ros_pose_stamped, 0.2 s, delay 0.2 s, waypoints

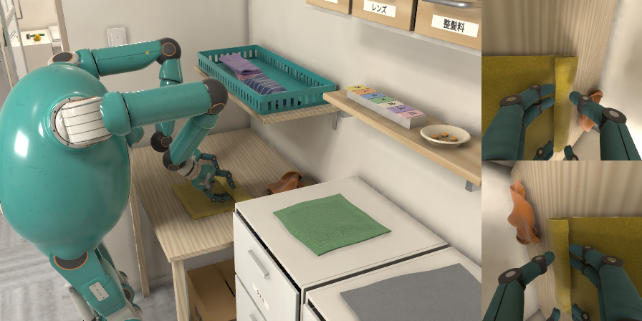R 449 -34 45, 75 3 -66, -66 0 -75, 22, tips 0 -20 146, 12 19 147, -12 19 147. L 447 101 45, 74 -3 -67, 67 0 74, 22, tips 0 20 145, 12 -19 147, -12 -19 146. Base. Camera -68 -1414 868, 34 83 -43, 92 -39 -3
right_pose: {position: {x: 0.4491, y: -0.0336, z: 0.0447}, orientation: {x: -0.648, y: 0.642, z: -0.281, w: 0.298}}
right_gripper: {position: 0.0216}
right_thumb: {thumb_x: 0.0000, thumb_y: -0.0198, thumb_z: 0.1456}
right_index: {index_x: 0.0115, index_y: 0.0188, index_z: 0.1467}
right_middle: {middle_x: -0.0115, middle_y: 0.0189, middle_z: 0.1467}
left_pose: {position: {x: 0.4469, y: 0.1011, z: 0.0450}, orientation: {x: 0.650, y: 0.643, z: 0.274, w: 0.297}}
left_gripper: {position: 0.0223}
left_thumb: {thumb_x: 0.0000, thumb_y: 0.0203, thumb_z: 0.1452}
left_index: {index_x: 0.0115, index_y: -0.0191, index_z: 0.1465}
left_middle: {middle_x: -0.0115, middle_y: -0.0190, middle_z: 0.1464}
base: {forward: 0.0000, left: 0.0000, turn_left: 0.000}

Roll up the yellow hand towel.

right_pose: {position: {x: 0.4368, y: -0.0342, z: 0.0452}, orientation: {x: -0.657, y: 0.651, z: -0.261, w: 0.276}}
right_gripper: {position: 0.0229}
right_thumb: {thumb_x: 0.0000, thumb_y: -0.0199, thumb_z: 0.1456}
right_index: {index_x: 0.0115, index_y: 0.0192, index_z: 0.1465}
right_middle: {middle_x: -0.0115, middle_y: 0.0195, middle_z: 0.1467}
left_pose: {position: {x: 0.4349, y: 0.1004, z: 0.0456}, orientation: {x: 0.657, y: 0.652, z: 0.256, w: 0.280}}
left_gripper: {position: 0.0217}
left_thumb: {thumb_x: 0.0000, thumb_y: 0.0208, thumb_z: 0.1452}
left_middle: {middle_x: -0.0115, middle_y: -0.0188, middle_z: 0.1468}
base: {forward: 0.0007, left: 0.0002, turn_left: 0.000}
